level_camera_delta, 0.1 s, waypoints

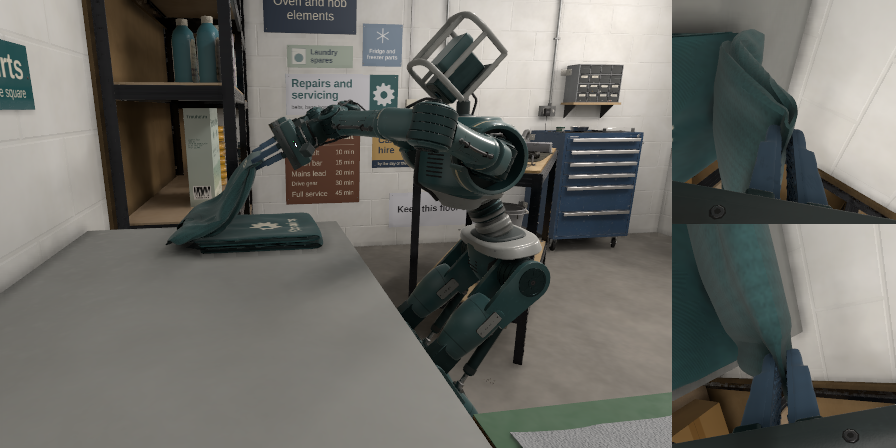R -228 127 1341, -82 45 -34, -45 -89 -9, 7. L -191 130 1129, -89 46 3, -46 -88 -8, 7. Base. Camera 1153, 0 24 97, 100 0 0

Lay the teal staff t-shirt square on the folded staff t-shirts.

R507507502500500498493 L509507501501500498494 B500500500
